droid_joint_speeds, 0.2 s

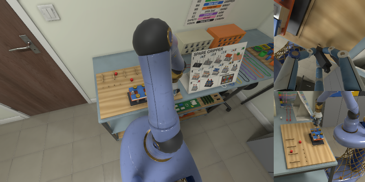R joints -18 30 -57 132 42 38 19, 345 -174 73, 0 0 -100, 2 -100 0, 21, tips 0 -18 145, 17 9 146, -16 8 145. Torso joints 518. Base. Head -15 57. Camera 8 132 728, 52 -14 -84, -27 -96 0

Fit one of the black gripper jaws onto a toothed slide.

[-0.51, -0.39, -0.42, -0.11, -0.73, 0.29, 0.10, 0.96, 0.000, 0.000, 0.000, 0.000, 0.000, 0.000, 0.000, 0.000, 0.000, 0.000, 0.000, 0.000, 0.00, 0.00, 0.00]
